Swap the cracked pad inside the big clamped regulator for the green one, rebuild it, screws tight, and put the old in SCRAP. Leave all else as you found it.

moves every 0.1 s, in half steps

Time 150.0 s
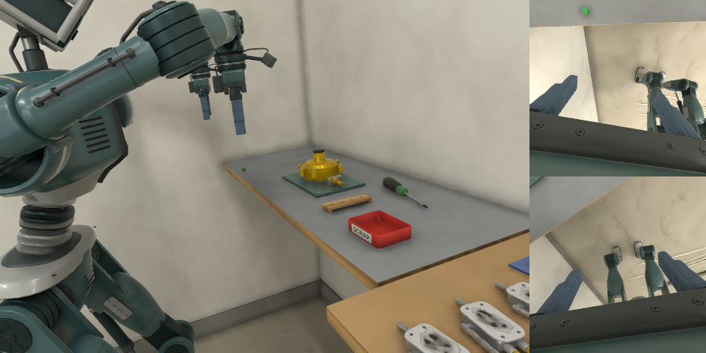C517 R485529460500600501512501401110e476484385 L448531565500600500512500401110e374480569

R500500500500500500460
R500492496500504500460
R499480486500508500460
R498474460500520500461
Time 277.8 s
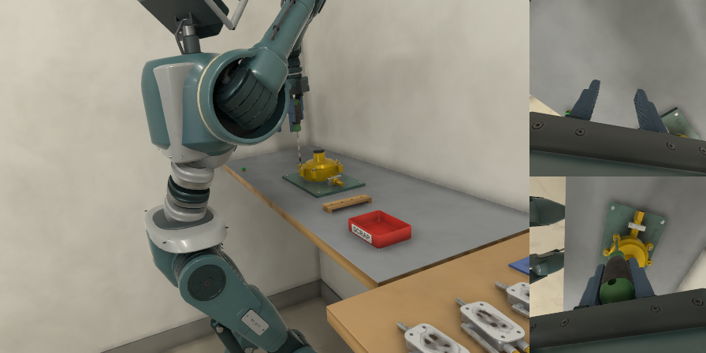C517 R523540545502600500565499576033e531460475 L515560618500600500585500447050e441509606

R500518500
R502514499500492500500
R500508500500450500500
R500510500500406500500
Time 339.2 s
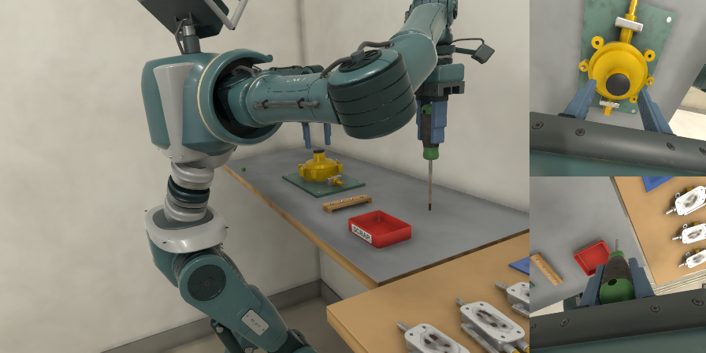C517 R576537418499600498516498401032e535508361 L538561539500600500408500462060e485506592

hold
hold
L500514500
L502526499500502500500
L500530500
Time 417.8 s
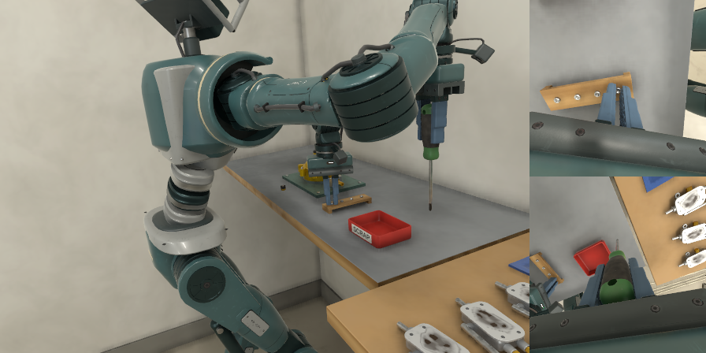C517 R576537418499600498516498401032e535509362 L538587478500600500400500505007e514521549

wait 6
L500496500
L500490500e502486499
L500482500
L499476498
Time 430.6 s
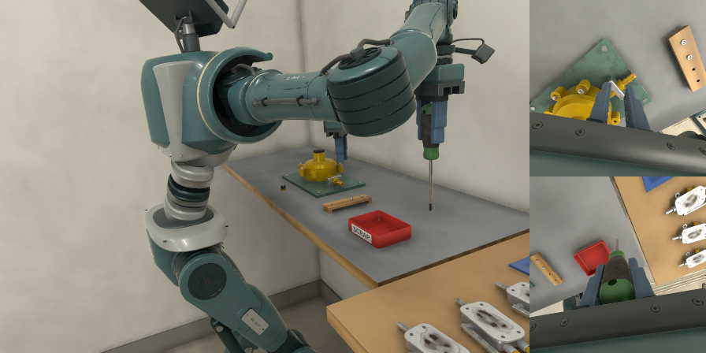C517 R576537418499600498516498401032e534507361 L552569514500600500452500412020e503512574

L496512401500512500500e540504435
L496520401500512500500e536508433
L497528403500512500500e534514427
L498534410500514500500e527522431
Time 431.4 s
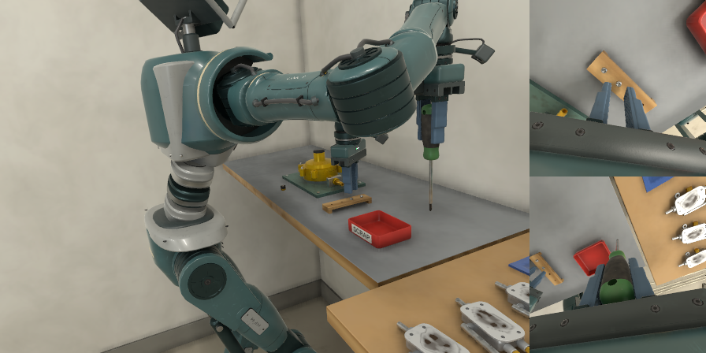C517 R576537418499600498516498401032e534507361 L552582483500600500439500421020e515518548

hold
hold
hold
hold
Re503512500 L500510500
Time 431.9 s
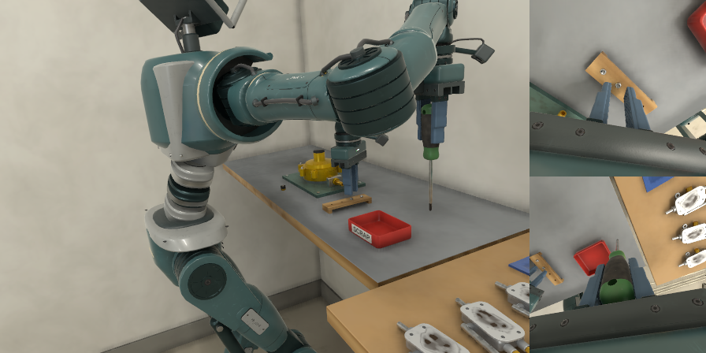C517 R576537418499600498516498401032e534507361 L552582483500600500439500421020e515519548

L500518500498500501500
L500520500
L500518500
hold
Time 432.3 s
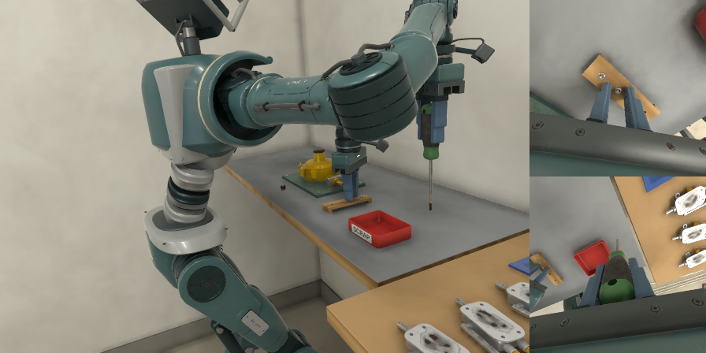C517 R576537418499600498516498401032e535508362 L552586483500600499439500421020e515522548

hold
hold
L500502500
L498502501502500499480
hold
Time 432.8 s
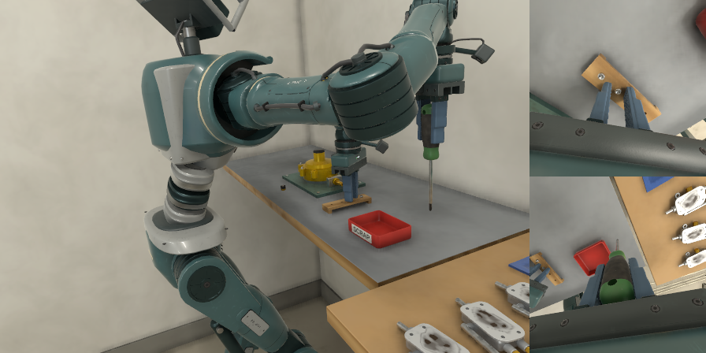C517 R576537418499600498516498401032e535508361 L551587483500600500439500421015e515522548

L500500500500500500500
L500500500
hold
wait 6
L500494500
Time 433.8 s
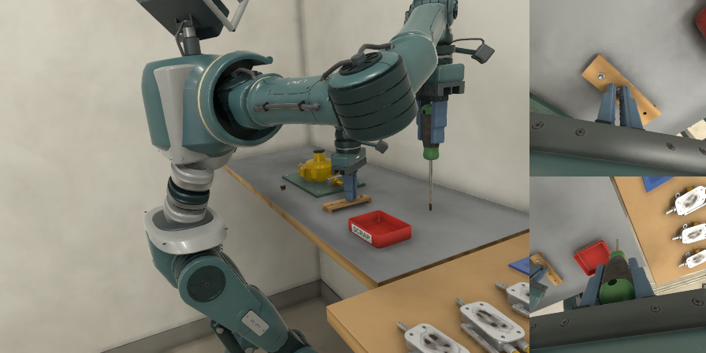C517 R576537418499600498516498401032e535508361 L551587483500600500439500421007e515522548

L500486500
L500478500
L500474500
L501468507500492500500
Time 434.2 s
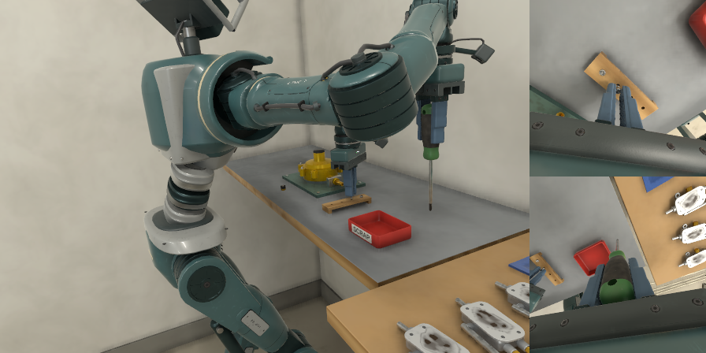C517 R576537418499600498516498401032e535508361 L551583483500600500439500421007e515520548

L499464518500482500500
L497456541500458500500
L494448566501434502500e481468560
L490448594500422503500
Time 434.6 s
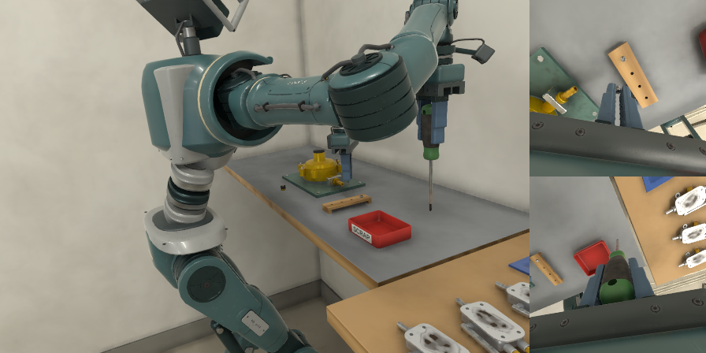C517 R576537418499600498516498401032e535509361 L551573492501600500465500406007e513515556

L490452610498420501500
L490460623500420500500
L488468627501422502500
L488476630500422503500e434486585
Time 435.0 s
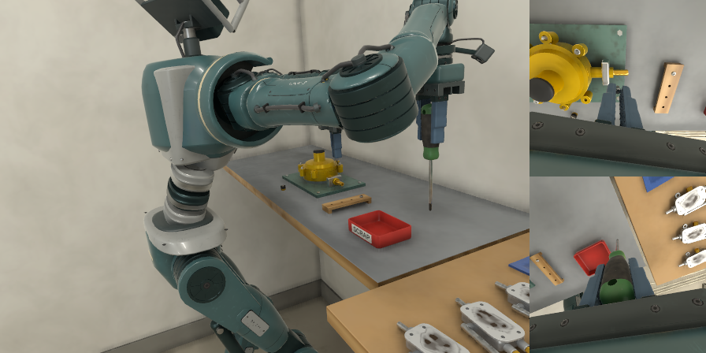C517 R576537418499600498516498401032e535509362 L548564518501600500524500403007e501511576

L486484628500422503500e430488576
L487496622501422502500e433494563
L490508610501422502500e438502551
L492524590501426502500e449512538
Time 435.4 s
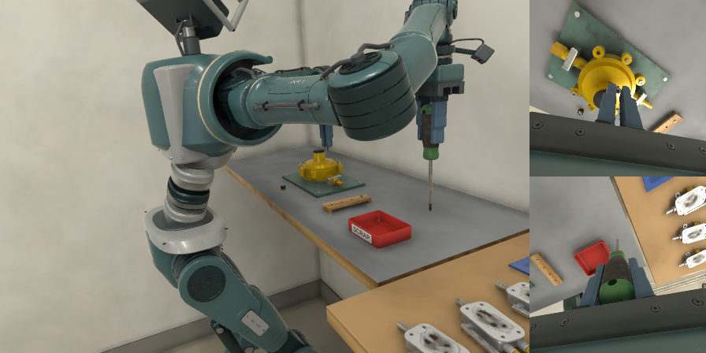C517 R576537418499600498516498401032e535508361 L545562544500600500574500433007e487510591

L493538569500434500500e463516527
Re500500500 L497540541500458500500
L499530518500482500500
L501516504
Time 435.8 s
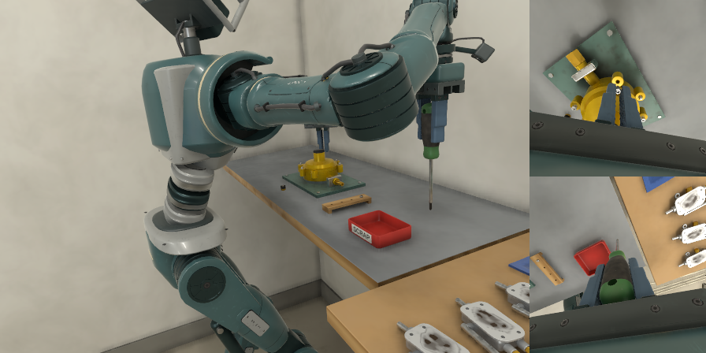C517 R576537418499600498516498401032e535508362 L544570554500600499592500461007e481512594

hold
hold
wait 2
L500502500
L502506499
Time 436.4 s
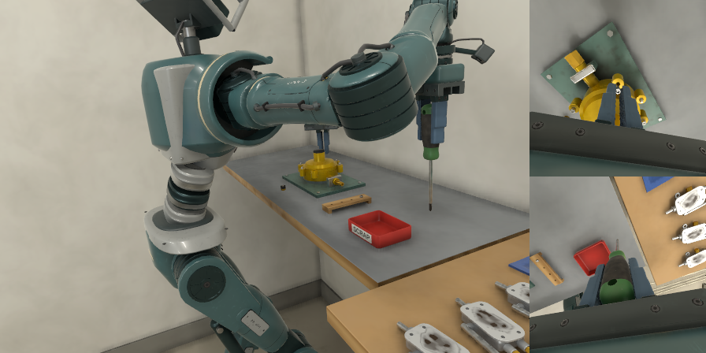C517 R576537418499600498516498401032e535508361 L544571554500600500592500461007e481513594

L499514498
L499518498
L500518500
L500516500
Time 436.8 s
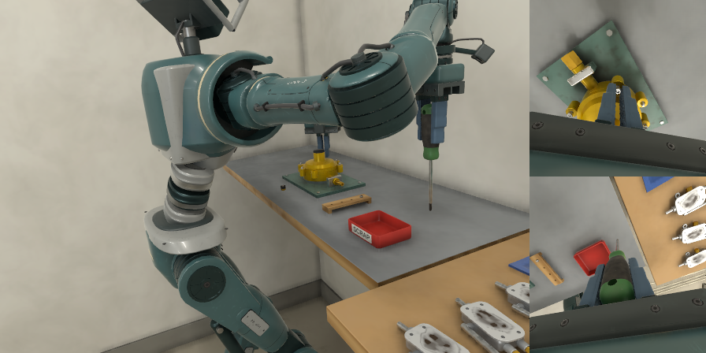C517 R576537418499600498516498401032e535508361 L544574554500600500592500461007e481515594

L500510500
hold
hold
L500500500
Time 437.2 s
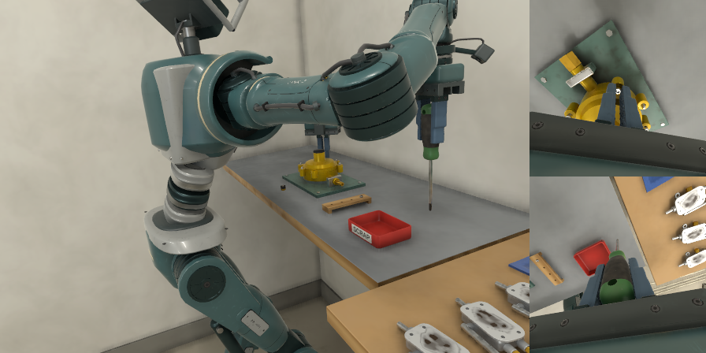C517 R576537418499600498516498401032e535508361 L544575554500600500592500461007e481515594

hold
hold
hold
L500500500500500500510
L500500500500500500507
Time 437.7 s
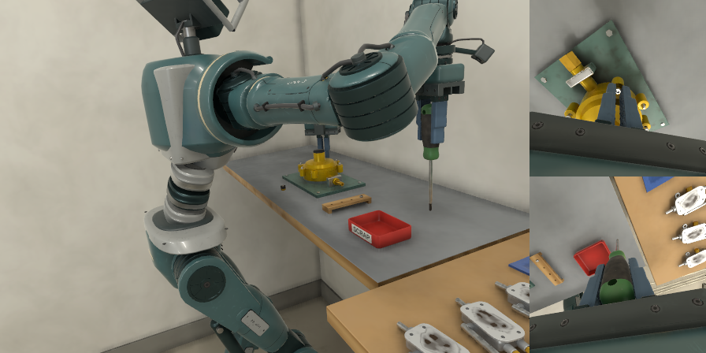C517 R576537418499600498516498401032e535508361 L544575554500600500592500461008e481515594

hold
hold
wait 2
L500494500
L500482500
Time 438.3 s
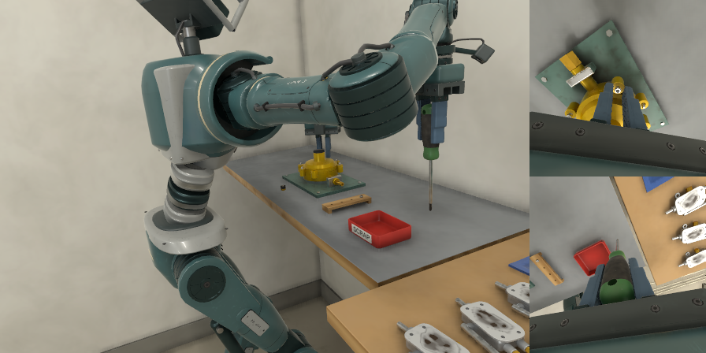C517 R576537418499600498516498401032e535508361 L544574554500600500592500461014e481515594

L502464493502502499505
L506444472500506500500
L513438439500510500500
L521458404500514500500
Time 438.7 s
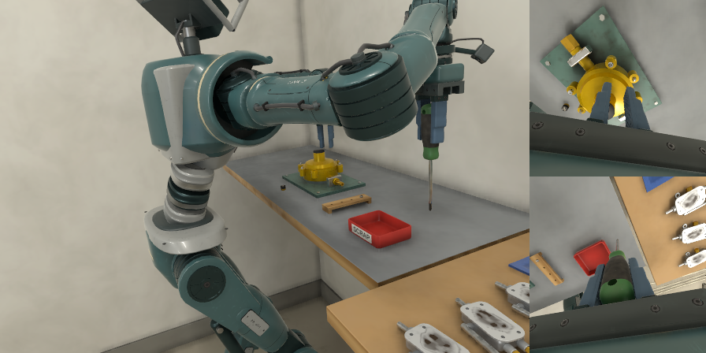C517 R576537418499600498516498401032e535508361 L546563545501600500590500456019e485511592

L524484382501518502500e574490439
L525504373500518500500e576494425
L525520373500516500500
L525530376500514500500
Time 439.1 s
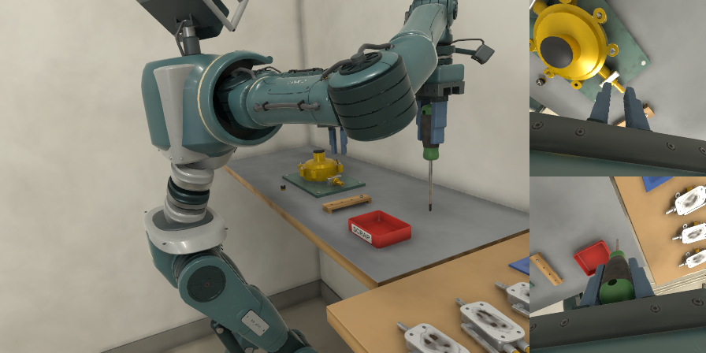C517 R576537418499600498516498401032e535508361 L552565518500600501584501445019e501510576

L525538376499514498500
L524546382499516498500
L521552391500516500500e541522407
L519552411499514498500
